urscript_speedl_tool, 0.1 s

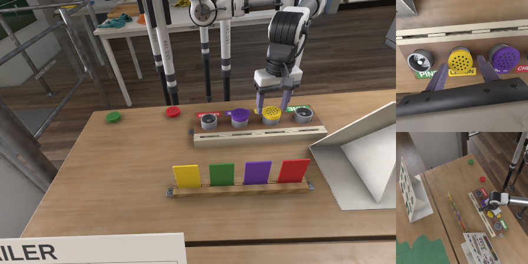R 182 399 508, 0 100 0, -99 0 -15, 64. Base. Camera 478, -6 68 73, 100 9 0

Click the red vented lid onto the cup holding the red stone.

speedl(in_tool([-0.064, 0.135, -0.092, 0.00, 0.00, 0.00]), a=5)
rq_move(106)
set_base([0.000, 0.000, 0.00])
